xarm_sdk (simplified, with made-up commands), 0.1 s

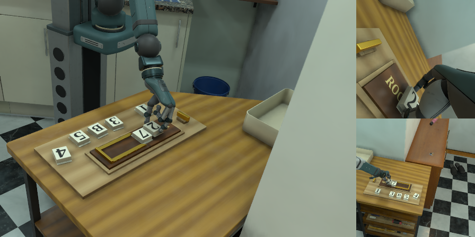R 527 -386 56, -6 -37 -93, 97 -24 3, 28, tips 14 16 124, 15 73 125, 6 45 63. Camera 913 -1145 660, -32 77 -56, 88 46 14
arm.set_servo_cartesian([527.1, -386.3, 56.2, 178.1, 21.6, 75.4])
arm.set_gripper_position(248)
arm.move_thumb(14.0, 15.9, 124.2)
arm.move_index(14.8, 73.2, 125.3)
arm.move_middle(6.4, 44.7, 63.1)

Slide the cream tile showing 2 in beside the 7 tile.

arm.set_servo_cartesian([526.8, -387.0, 46.5, 177.5, 22.5, 76.1])
arm.set_gripper_position(111)
arm.move_thumb(14.2, 23.1, 123.3)
arm.move_index(15.5, 65.7, 124.2)
arm.move_middle(6.5, 44.8, 63.0)
